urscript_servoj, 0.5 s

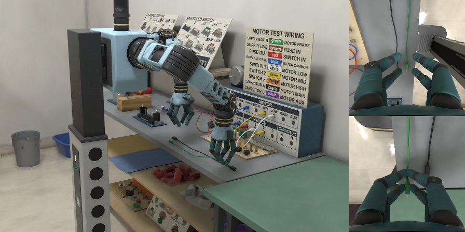R joints 59 101 -95 126 72 -59 26, 286 -409 857, 0 0 -100, 100 6 0, 0, tips 18 -4 130, 19 6 130, -19 12 131, -19 -9 131. L joints 93 -6 -108 104 88 -71 114, 272 -103 920, 0 0 -100, -100 -7 0, 20, tips 18 19 131, 19 -18 131, -19 -18 131, -19 18 131. Torso joints 747. Base. Camera -537 -1624 1437, 44 86 -27, 89 -45 1
servoj([1.0360, 1.7557, -1.6569, 2.1944, 1.2609, -1.0245, 0.4617]) # right
rq_move(255) # right
set_thumb([0.018, -0.004, 0.130]) # right
set_index([0.019, 0.006, 0.130]) # right
set_middle([-0.019, 0.012, 0.131]) # right
set_ring([-0.019, -0.009, 0.131]) # right
servoj([1.6197, -0.1083, -1.8891, 1.8081, 1.5369, -1.2453, 1.9816]) # left
rq_move(208) # left
set_thumb([0.018, 0.019, 0.131]) # left
set_index([0.019, -0.018, 0.131]) # left
set_middle([-0.019, -0.018, 0.131]) # left
set_ring([-0.019, 0.018, 0.131]) # left
set_torso([0.747])
set_base([0.000, 0.000, 0.0000])

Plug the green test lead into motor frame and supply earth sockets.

servoj([1.0836, 1.8028, -1.6896, 2.0755, 1.3534, -1.0017, 0.2717]) # right
set_thumb([0.018, 0.019, 0.114]) # right
set_index([0.019, -0.029, 0.103]) # right
set_middle([-0.019, -0.027, 0.103]) # right
set_ring([-0.019, 0.028, 0.103]) # right
servoj([1.6208, -0.1065, -1.8881, 1.8098, 1.5375, -1.2459, 1.9814]) # left
rq_move(209) # left
set_middle([-0.019, -0.019, 0.131]) # left
set_base([0.000, 0.000, -0.0002])
